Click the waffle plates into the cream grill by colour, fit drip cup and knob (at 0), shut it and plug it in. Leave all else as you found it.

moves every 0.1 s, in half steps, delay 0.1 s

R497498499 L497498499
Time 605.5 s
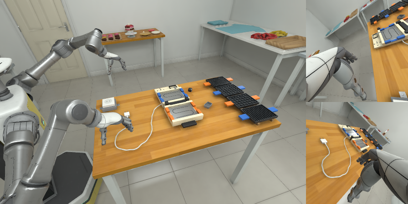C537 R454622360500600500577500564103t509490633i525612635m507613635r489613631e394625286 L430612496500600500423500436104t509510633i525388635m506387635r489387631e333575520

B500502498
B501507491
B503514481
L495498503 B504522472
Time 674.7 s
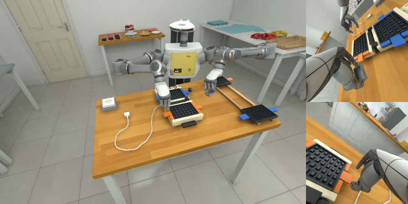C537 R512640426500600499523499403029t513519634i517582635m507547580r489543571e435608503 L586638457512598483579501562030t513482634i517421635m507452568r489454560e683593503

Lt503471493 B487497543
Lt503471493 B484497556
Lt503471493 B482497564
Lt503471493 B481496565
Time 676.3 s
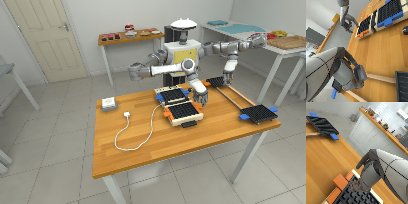C537 R563640432500600499552499415029t513519634i517582635m507547580r489543571e466608482 L624638485517598488556501583030t513482634i517421635m507452568r489454560e702592559

Lt504471493
Lt504471493
L489498504500502500500t504471493
L465500512497508499500t504471493
L437500519496514500500t504471493
L410502528493518500500t504471493
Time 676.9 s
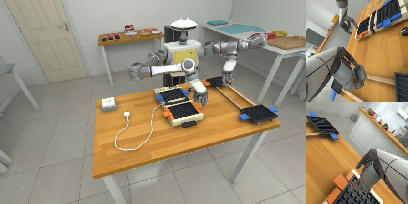C537 R563640432500600499552499415029t513519634i517582635m507547580r489543571e466608482 L621638485517598487558501582030t513482634i517420635m507452568r489454560e701592557

L396502532493520500500t504471493
L390502535493524500500t504471493
L390502535494524501500t504471493
L390504535494524501500t504471493e440490431
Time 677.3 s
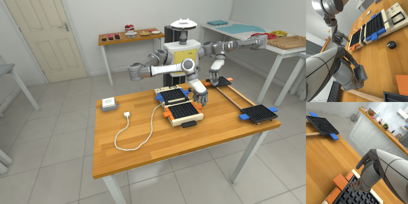C537 R563640432500600499552499415029t513519634i517582635m507547580r489543571e466608482 L603639490515597481567504574030t513482634i517420635m507452568r489454560e693591545

L392504534491524501500t504471493
L390502535491524501500t504471493
L392502534494522501500
L392504534494522501500
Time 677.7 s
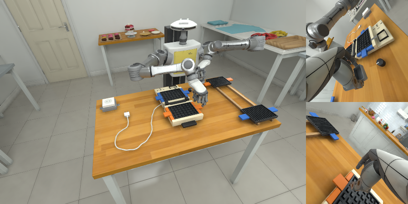C537 R563640432500600499552499415029t513519634i517582635m507547580r489543571e466608482 L577640498511595472580508559030t513482634i517420635m507452568r489454560e679588531

L392502534491524501500
L392502534491524501500
L394502533494524501500
L394504533494522501500
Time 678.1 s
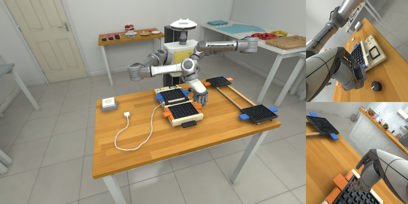C537 R563640432500600499552499415029t513519634i517582635m507547580r489543571e466608482 L557640504506594467588510546030t513482634i517420635m507452568r489454560e659586518

L405508531492520502500
L424518524494518501500
L452530517497512502500
L477542509
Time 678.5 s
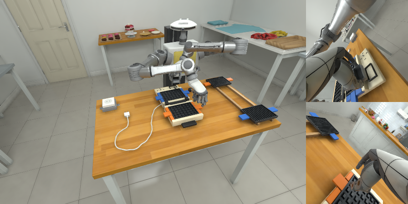C537 R562640432500600499552499415029t513519634i517582635m507547580r489543571e466608482 L534643510501592462595512530030t513482634i517420635m507452568r489454560e639586511

L496540505499502503500
L501522502
hold
hold
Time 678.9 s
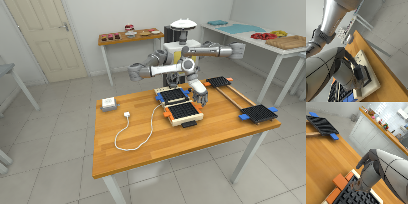C537 R563640432500600499552499415029t513519634i517582635m507547580r489543571e466608482 L531650511499592461595513528030t513482634i517420635m507452568r489454560e636591508

hold
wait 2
L505498501
L505496501
hold
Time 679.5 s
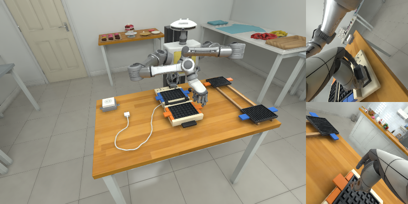C537 R563640432500600499552499415029t513519634i517582635m507547580r489543571e466608482 L531650511498592461595513528030t513482634i517420635m507452568r489454560e636591509

L501498502
hold
hold
L500500496497496499500
L498502489497494499500
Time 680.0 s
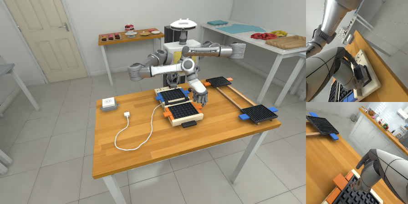C537 R563640432500600499552499415029t513519634i517582635m507547580r489543571e466608482 L531650511499592461595513528030t513482634i517420635m507452568r489454560e636591509

L499504494496496500500
L502506499495498503500
L504506502493498504500
L503504505492500502500
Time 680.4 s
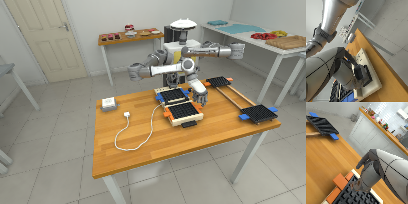C537 R563640432500600499552499415029t513519634i517582635m507547580r489543571e466608482 L531651509499591458594515530030t513482634i517420635m507452568r489454560e635592508

L504502507
L506500510
L507500512502500499500
L506500510508500498500
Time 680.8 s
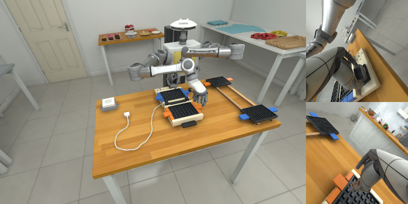C537 R563640432500600499552499415029t513519634i517582635m507547580r489543571e466608482 L531652510498590456594517530030t513482634i517420635m507452568r489454560e635592508

L504502502518500494500
L502506496523500491500
L500508496527500491500
L499508494525500492500
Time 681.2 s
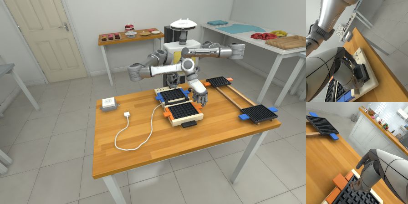C537 R562640432500600499552499415029t513519634i517582635m507547580r489543571e466608482 L532653510502594467595509531029t514481634i517419635m507452568r489454560e636592508

L499508494519500493500
L498506497511500496500
L499504498506500499500
L500502500
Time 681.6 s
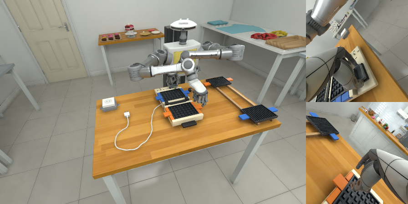C537 R563640432500600499552499415029t513519634i517582635m507547580r489543571e466608482 L531654509507597478595501532029t513481634i517419635m507452568r489454560e635594508

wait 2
Lt503484498i501516497
Lt500498500i500501500
Lt500501500i500499500
hold
Li500499500
Lt500500499
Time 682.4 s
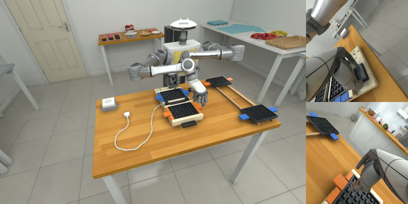C537 R563640432500600499552499415029t513519634i517582635m507547580r489543571e466608482 L531655509506598479595501532032t513483634i517418635m507452568r489454560e635594508

Lt499503500i500496500
hold
L501484502t499504500i500495500m500500501r500501501
L501450502t499503500i500495500m500501506r500502505
L502422503i500497500m500502508r500501507
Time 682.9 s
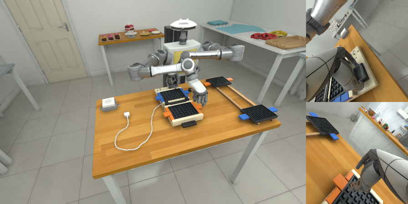C537 R563640432500600499552499415029t513519634i517582635m507547580r489543571e466608482 L531655509507598479595500532037t513486634i517414635m507452568r489454560e635594508

L500414504t500501500m500502508r500500507
L500430504m500500506r500501506
L501462502t500499500m500499504r500502504
Lm500499503r500501503
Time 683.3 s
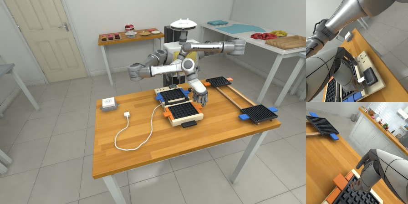C537 R563640432500600499552499415029t513519634i517582635m507547580r489543571e466608482 L531640509506598479595501532040t512489633i517411635m507454576r489455567e636585511

L501498502
Lr500500501
hold
hold
L500500504
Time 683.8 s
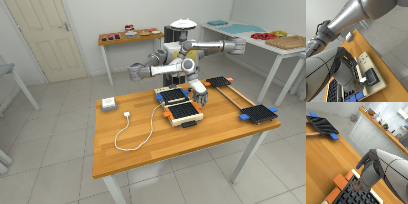C537 R563640432500600499552499415029t513519634i517582635m507547580r489543571e466608482 L531637509507598479595500532040t512488634i517411635m507453580r489457571e636584511

hold
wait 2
Li500499501m500500501
Lt499505501i501494501m499500510
Lt498512501i505486501m498489533
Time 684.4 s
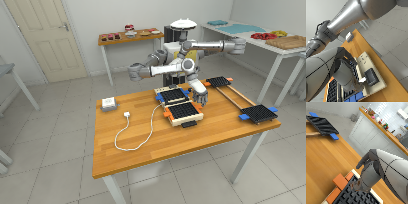C537 R563640432500600499552499415029t513519634i517582635m507547580r489543571e466608482 L531637509507598479595500532040t512488634i517410636m507453581r489457571e636584511

Lt497518500i506481499m499458550
Lt497517499i507486499m500443543
Li505491498m502450521
Li503496499m502471504
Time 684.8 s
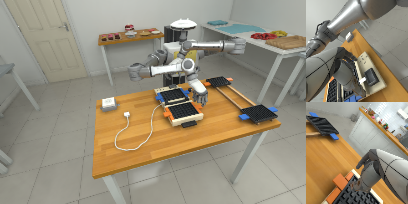C537 R563640432500600499552499415029t513519634i517582635m507547580r489543571e466608482 L531637509507598479595500532092t509507634i524391636m505408634r489457571e636584511

Lm501486501
Lm500493501
Lm500497500
L512500500503498501500t501495501i500506501m500505500
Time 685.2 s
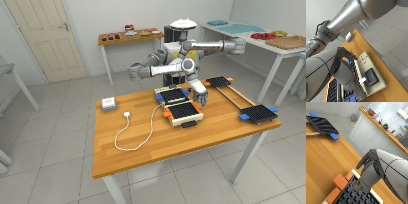C537 R563640432500600499552499415029t513519634i517582635m507547580r489543571e466608482 L531637509507598479595500532104t509510633i526387635m507388636r489457571e636584511

L535504496505494501500t501491501i500509501m500509500
L562508491509488504500t502489501i500512501m500512500
L588512487514484508500t502489500i500511500m500512500
L603514485517482509500t502491500i500510500m500511500
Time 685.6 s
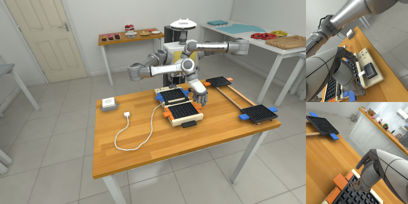C537 R562640432500600499552499415029t513519634i517582635m507547580r489543571e466608482 L537638508506598483593500536089t510502634i525397636m507396636r489457571e643587512

L609516484518480508500t502491500i500510500m500511500
L598514486516482507500t502490500i500510500m500511500
L579512488512486505500t502490500i500510500m500506500
L551508493508490502500t501492500i500504500m500505500
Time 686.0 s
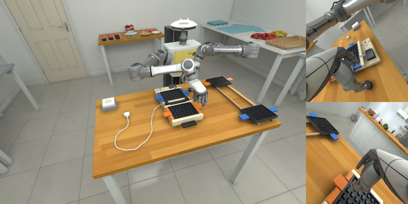C537 R563640432500600499552499415029t513519634i517582635m507547580r489543571e466608482 L561642505500600497587501549060t512488634i525411636m507412636r489457571e666596519

L524504497t500497500i500503500m500504500
L507500500502498499500t500501500m500501500
L499498503t500491499i500507499m500505499r500500499
Lt500500499i500501500m500501500r500500501
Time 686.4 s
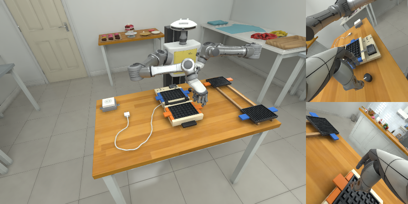C537 R563640432500600499552499415029t513519634i517582635m507547580r489543571e466608482 L566643504500600500585500553052t513484634i525416636m507415636r489457571e673599523

L499504503t500495499i500503499m500504499r500500499
L501518502500498500500t499503500i500497500m500499500r500500501
L499536503
L499550503500496500500
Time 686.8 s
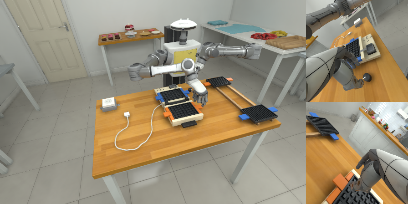C537 R563640432500600499552499415029t513519634i517582635m507547580r489543571e466608482 L565646504500600500585500553046t514480633i525418635m507418635r489457571e673599522

L499554503
L499550503e502526496
L499544503t500497500i500503500m500503500
L499534503t501493500i500506500m500506500
